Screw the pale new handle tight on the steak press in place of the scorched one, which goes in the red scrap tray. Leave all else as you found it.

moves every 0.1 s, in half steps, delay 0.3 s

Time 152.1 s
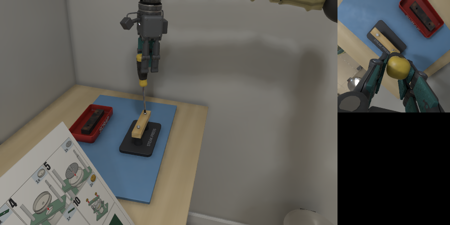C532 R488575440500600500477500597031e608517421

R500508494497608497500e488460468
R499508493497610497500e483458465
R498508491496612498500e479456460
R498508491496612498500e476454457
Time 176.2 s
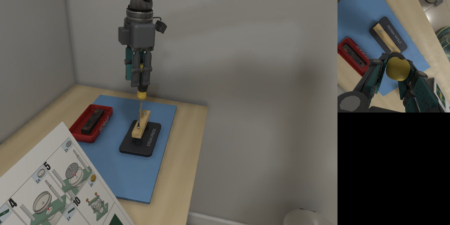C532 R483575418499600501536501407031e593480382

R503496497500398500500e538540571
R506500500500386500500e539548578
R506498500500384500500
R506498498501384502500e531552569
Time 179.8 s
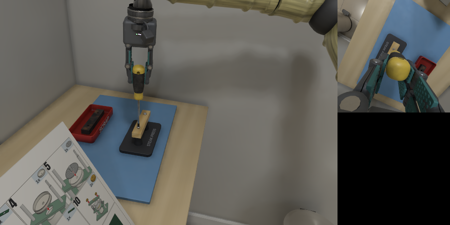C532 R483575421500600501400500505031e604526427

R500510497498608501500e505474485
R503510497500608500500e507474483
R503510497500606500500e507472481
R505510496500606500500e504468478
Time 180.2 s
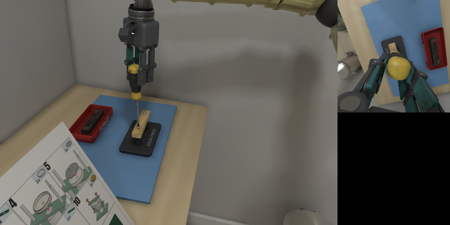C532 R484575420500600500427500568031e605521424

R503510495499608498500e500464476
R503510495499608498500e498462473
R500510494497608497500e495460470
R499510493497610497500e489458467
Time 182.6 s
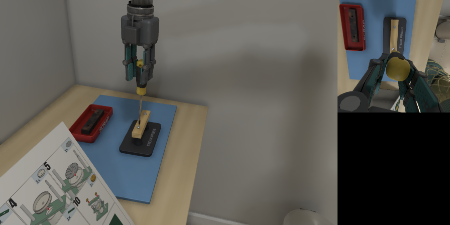C532 R484572417500600500596500471031e600490397

R503500503500390500500e513550545
R503498503501390502500
R502500506501392502500e506546537
R501500504500394500500
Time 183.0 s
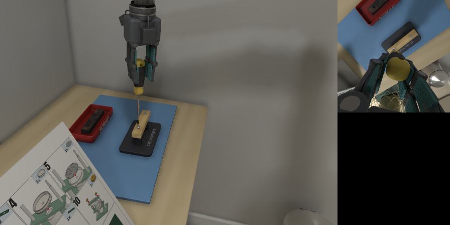C532 R485572418500600500585500553031e605501409

R500502506502394499500e499540530
R498500504501394502500
R498500504501394502500e498536525
R495498504501394502500
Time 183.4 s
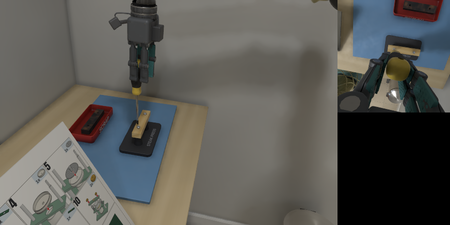C532 R486572419500600500520500598031e607511417

R494500502500394500500e493532519
R494500502500394500500
R494500502501396502500e493528517
R494498500501396502500
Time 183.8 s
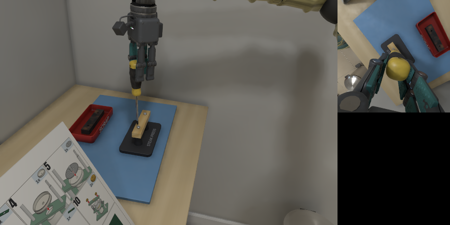C532 R485573420500600500443500582031e606518422

R493500498503394500500e492528515
R493498498501394502500
R494500500500408500500
R499500498500448500500
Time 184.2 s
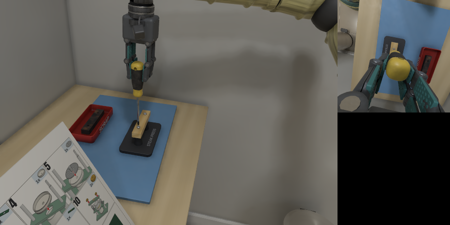C532 R484573421500600500401500517031e605524426

R497498497
hold
R500498497500500500500
R502502499
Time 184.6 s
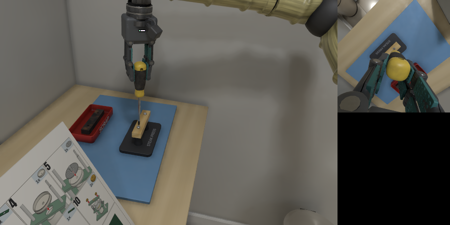C532 R483573421500600500406500465031e603528428

R500508500
R499514498
R499516498e500512506
R502512499500512500500e500510506
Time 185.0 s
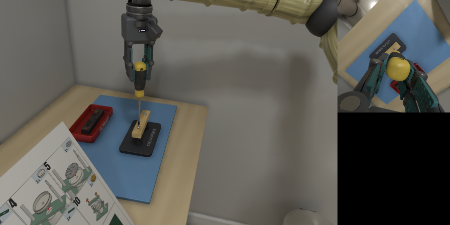C532 R483573421500600500407500464031e603528428

R503510497500552500500e504496499
R504510499499590498500e506484492
R503510497497604500500e506480489
R503510497497606500500e508478488
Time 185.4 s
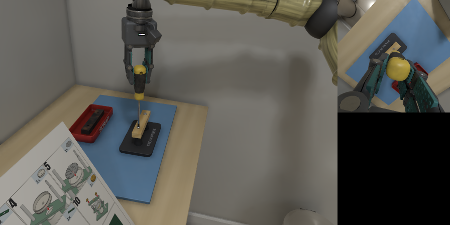C532 R483575421500600500404500473031e603529428

R503510497497606500500e506478489
R500510497498608501500e508478488
R500510497498608501500e505474485
R503510497500606500500e507472483
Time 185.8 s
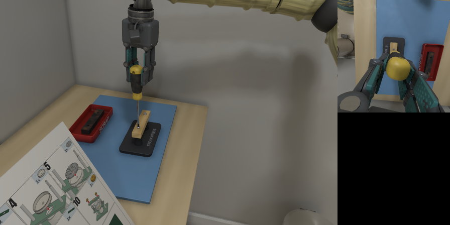C532 R484575420500600500412500547031e604525426

R505510496500608500500e508472482
R505510496500608500500e506470479
R502510496499608498500e500466476
R500510494499608498500e498462473
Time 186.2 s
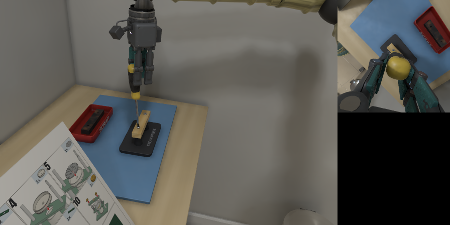C532 R484575420500600500462500593031e605519422

R500510494497608497500e495460470
R502510493497608497500e492458467
R499510493497610497500e490456464
R499510493497612497500e486454459
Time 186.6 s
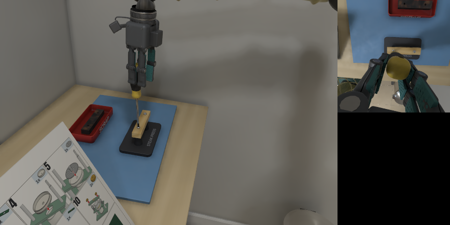C532 R485575419499600501550500587031e606511417

R496510493497614497500e482452455
R495512494497616497500e478450450
R495512494497616497500e473448444
R495512497496618498500e469448440
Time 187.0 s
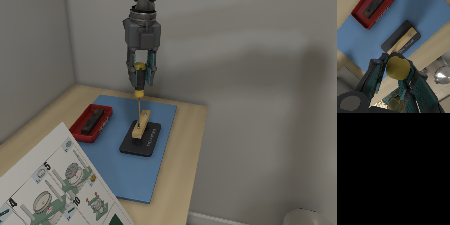C532 R485575418499600501597501523031e605501409

R494512500496618498500e463450437
R494512500496618495500e458454433
R496510501496616495500e455456430
R497498500497580497500e469470450
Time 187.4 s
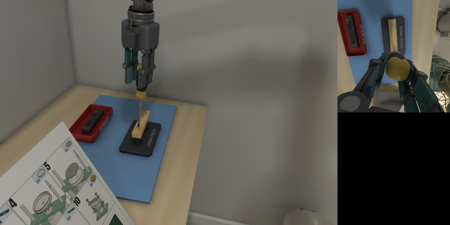C532 R484575417498600501580502440031e601490397

R502484499497530497500
R504480499497468497500
R506488498499416498500e529532554
R506498498500390500500e536548572
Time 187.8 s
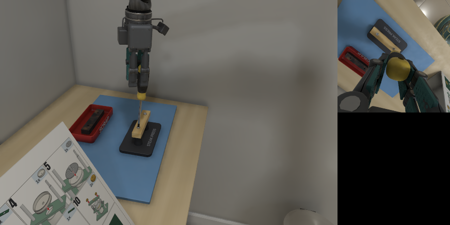C532 R483575417499600502527502404031e594481384

R504502499498384501500
R504500499500382500500e529554567
R504498499501384502500
R507500502501386502500e523552557
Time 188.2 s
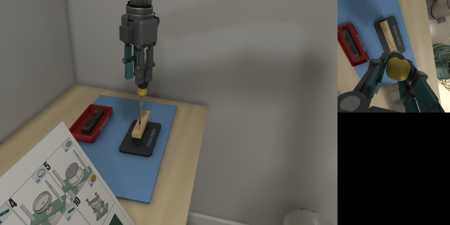C532 R484573417500600500578500437031e598486392

R505500503500388500500
R503500503500390500500e512550548
R503500503500390500500
R504500505501392502500e507546539
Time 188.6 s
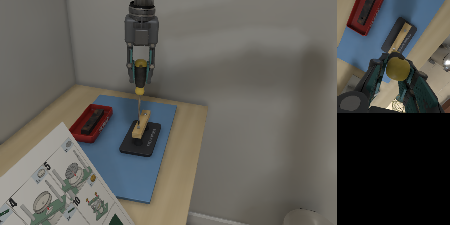C532 R485573417500600500598500519031e604498406

R501498504501392502500
R501500504500394500500e502542530
R498500504500394500500
R500500506501394502500e500538527
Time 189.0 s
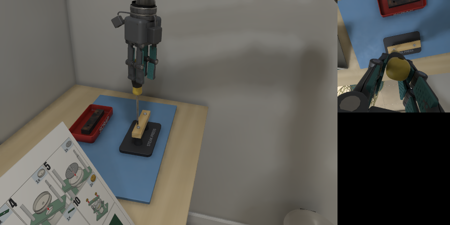C532 R486573419500600500553500585031e606508415

R498498504501394502500
R497500503501396502500e494532521
R494500502501394502500
R494500502501394502500e492530518
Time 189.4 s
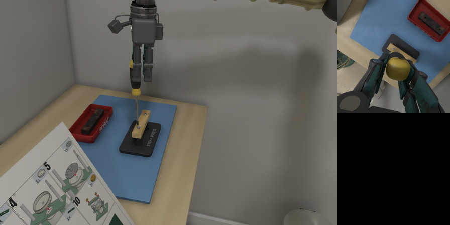C532 R485573420500600500475500597031e607516421

R494498502501396502500
R493500501503394500500e491526514
R493500498503394500500
R493500498500394500500e489524512
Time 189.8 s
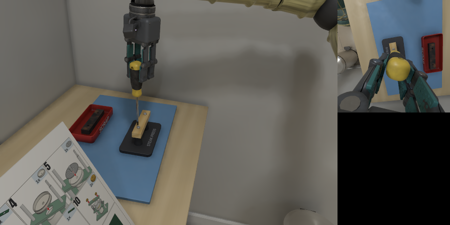C532 R484573421500600500414500550031e605523425

R496498498500414500500
R497500500500456500500
hold
R499498496
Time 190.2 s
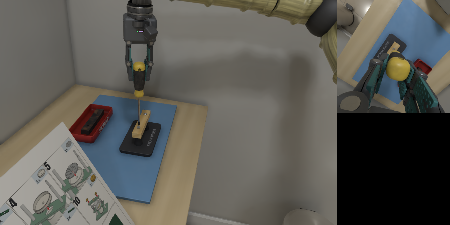C532 R483573421500600500403500475031e603528428

hold
hold
R500506500
R500512500
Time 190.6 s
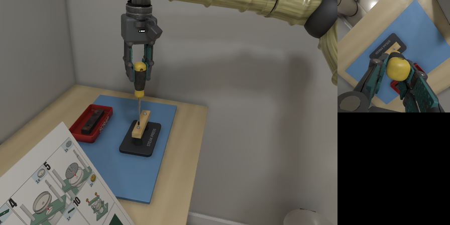C532 R483573421500600500407500464031e603529428

R500516500
R500514497500506500500
R503510497500544500500e503500500
R503510497500584500500e507492496
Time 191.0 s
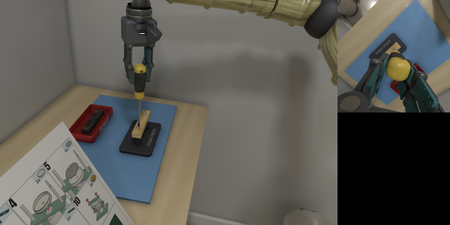C532 R483575421500600500407500464031e603529428

R504510499497604500500e509484492
R503510497497606500500e508482491
R503510497497606500500e506480489
R500510497498608501500e507476486
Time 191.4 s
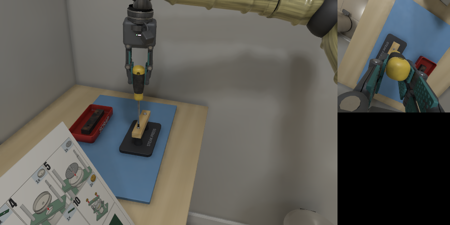C532 R483575421500600501400500505031e604528428

R502510499498608501500e507476486
R502510499500608500500e505474485
R503510497500606500500e507472483
R503510497500606500500e507470481
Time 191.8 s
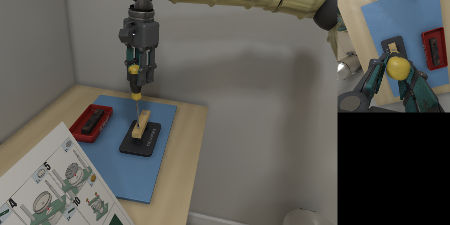C532 R484575420500600500427500568031e605523425

R503510495500608500500e503468479
R502510496499608498500e500466476
R500510494499608498500e498462473
R500510494497610497500e492460470
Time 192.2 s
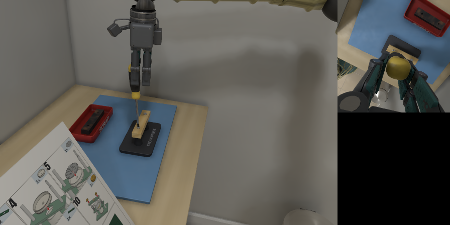C532 R485576419499600500507500600031e606517421

R501510492497610497500e489456467
R499510493497612497500e487456464
R496512493497612497500e483454459
R495512494497614497500e478452453
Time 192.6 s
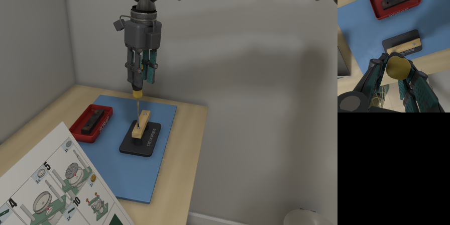C532 R485576419499600500578501563031e606508415

R495512494496616498500e477450449
R495512497496618498500e473450444
R494512500496618498500e467450441
R494512500496618495500e460452436
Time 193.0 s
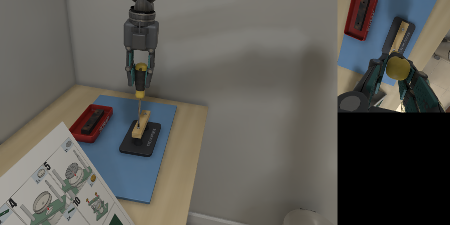C532 R484575417499600501599501484031e604498406

R494510500496618495500e456454432
R497502500497588497500e468466445
R500486500497540497500
R503482497497480497500
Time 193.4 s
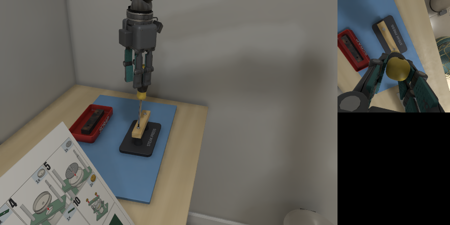C532 R483575417499600501551502414031e598487393

R505486496499424498500e525530550
R506498498500392500500e535548570
R507502502500386500500
R506500500500384500500e528554566
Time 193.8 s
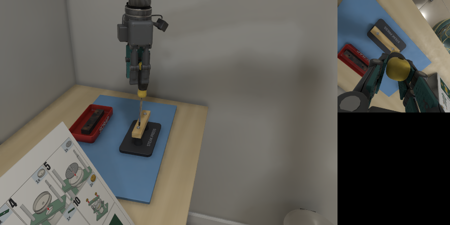C532 R483573417500600500533500406031e595483386

R505496496501384502500
R506500500500386500500e520554557
R505500503500388500500
R504500505500388500500e513550545
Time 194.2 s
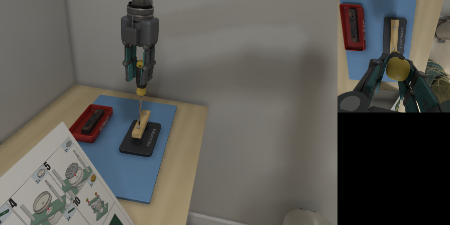C532 R484573417500600500596500472031e602493401

R503498503501390502500
R503500503501390502500e507546539
R501500504500392500500
R500502506500394500500e502540530
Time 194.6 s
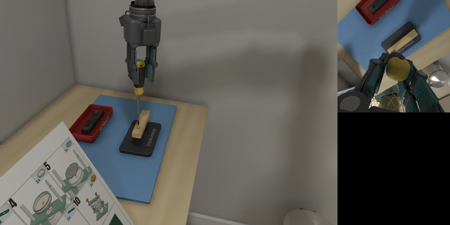C532 R485573418500600500584500554031e606504412

R500500506501394502500
R500498503503394500500e500536524
R498498504503394500500
R495500504501396502500e496532520
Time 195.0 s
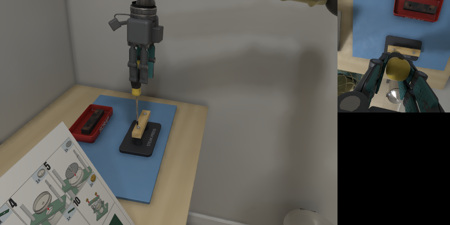C532 R485573419500600499519501598031e607513419

R495500504500396500500
R495500504500394500500e493530517
R493498501501394502500
R494500500501394502500e492528515
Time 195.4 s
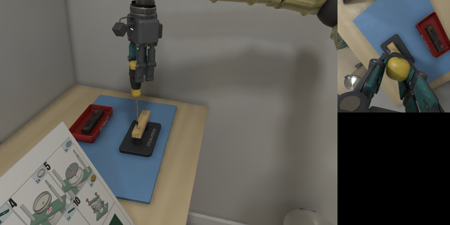C532 R485573420500600500452500587031e606521424

R493500498501396502500
R493500498501396502500
R495498497503408500500e489520509
R497498497502446499500
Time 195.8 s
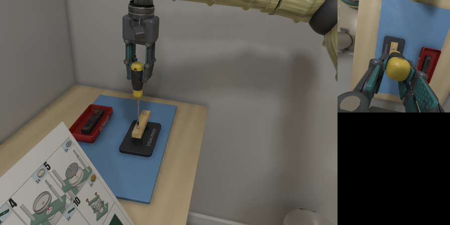C532 R484573421500600500403500526031e605526427

R499500498
R499498498500498500500
hold
R500500497
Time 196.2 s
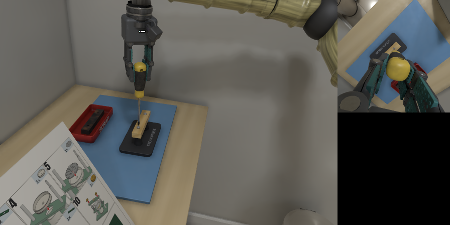C532 R483573421500600500406500465031e603530429

R502508499
R502514499
R500516500
R500514500500512500500
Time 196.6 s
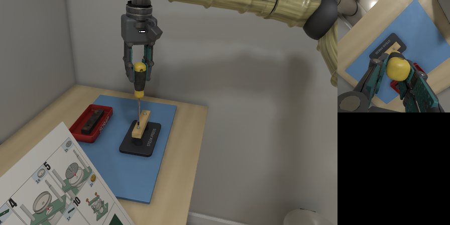C532 R483574420500600500407500464031e603530429

R502510499500552500500
R503512497497590500500e506488495
R503512497497604500500e508486493
R503512497497606500500e508482491
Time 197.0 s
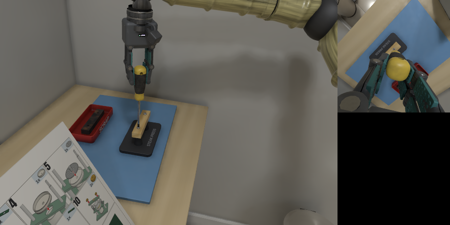C532 R483576421500600500405500468031e603531429

R500512497497608500500e506480489
R500512497498608501500e504480489
R502512499498608501500e508478488
R502512499498606501500e507476486
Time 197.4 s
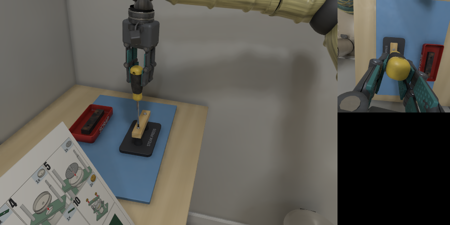C532 R484576420500600500412500547031e605526427

R503512497500606500500e505474485
R503512497499608498500e504472483
R505512496499608498500e503468479
R503512495497608497500e497466476
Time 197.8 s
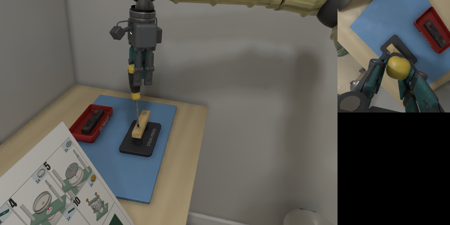C532 R485576420499600500472500596031e606521424

R502512493499606496500e493464474
R499512493497606497500e491460471
R499512493497608497500e489460470
R499512493495610497500e487458466
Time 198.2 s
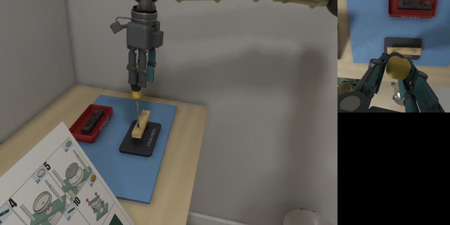C532 R485576419498600500540501591031e607514419

R496512493495610497500e484456461
R495512494497614497500e480454456
R493512495497616497500e476452452
R495512497496618498500e472450447
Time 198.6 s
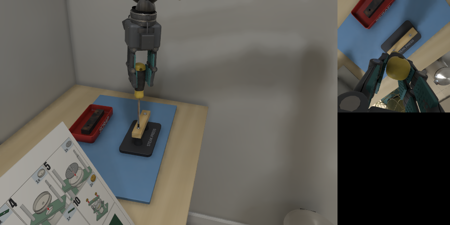C532 R485576418499600501594501535031e606505412

R496512498496618498500e470450444
R494512500497618497500e465450438
R494510500496616495500e459452435
R497500500496584495500e469466450
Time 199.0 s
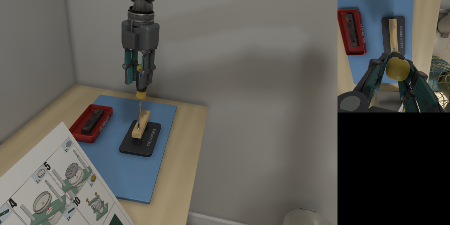C532 R484576417498600501582502442031e602494402

R500486500
R503482497497474497500
R505488496499420498500e525534550
R504498499500392500500e534550569
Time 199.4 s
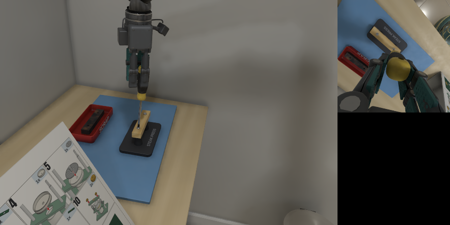C532 R483575417499600501526502403031e596484389

R507502502500384503500
R506498500501384502500e527552561
R506498498501384502500
R504500502500386500500e516552552
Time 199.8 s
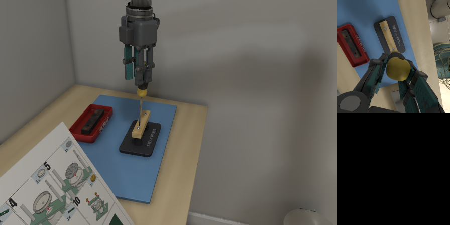C532 R484573417500600500576500435031e600490396

R504502505500388500500
R503500503501388502500e508550543
R501498502503388500500
R503498503503390500500e503544534
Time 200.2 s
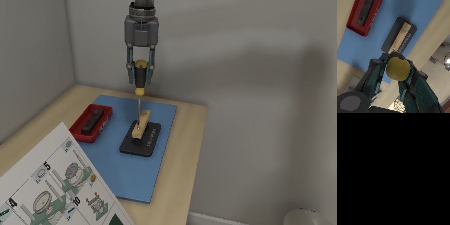C532 R485573418500600500599500516031e605501409

R500500503500394500500
R500500506500394500500e500540527
R498500504501394502500
R498500501501396502500e498534523
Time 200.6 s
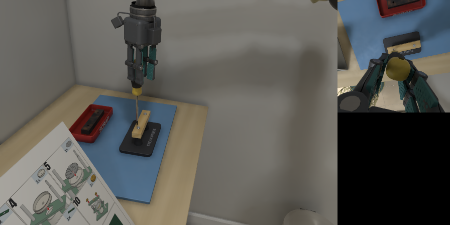C532 R485573418500600500554500584031e606511417

R498498501503394500500
R497500503503394500500e496532520
R496500501500394500500
R496500501500394500500
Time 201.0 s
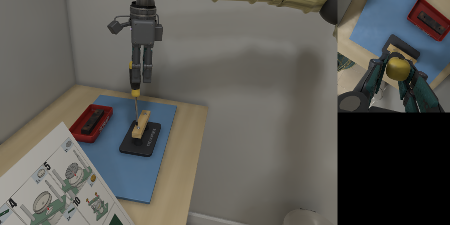C532 R485573419500600500478500598031e606519422

R496498501501394502500e495526515
R496498498501394502500
R496500498501394502500e493526514
R496500498503394500500
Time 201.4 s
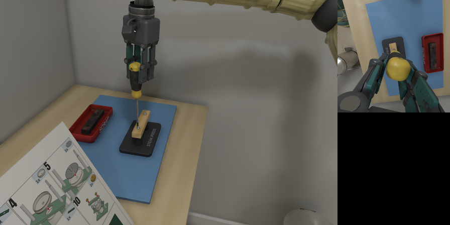C532 R484573420500600500414500552031e605524426

R496500498501412502500
R497498497500452500500
hold
hold
